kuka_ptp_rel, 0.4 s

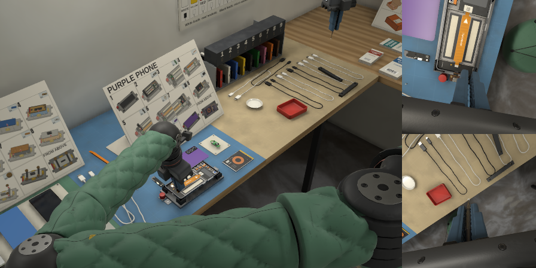R joints 124 71 -123 104 -80 87 48, 713 -527 305, 0 0 -100, -32 -95 0, 9. L joints 83 62 -100 122 83 -66 -25, 630 244 75, 2 -21 -98, -100 -7 0, 5. Torso joints 737. Base. Camera -92 758 994, 59 -49 -64, -64 -77 0

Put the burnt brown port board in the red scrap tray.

R: PTP_REL {A1 -0.04, A2 -0.06, A3 0.00, A4 -0.07, A5 0.02, A6 -0.02, A7 -0.03}
R: GRIP(0.4)
L: PTP_REL {A1 1.57, A2 -7.51, A3 1.31, A4 -0.93, A5 0.66, A6 -1.85, A7 6.66}
L: GRIP(0.1)
SET_base({forward 0.0, left -0.1, turn_left -0.05})
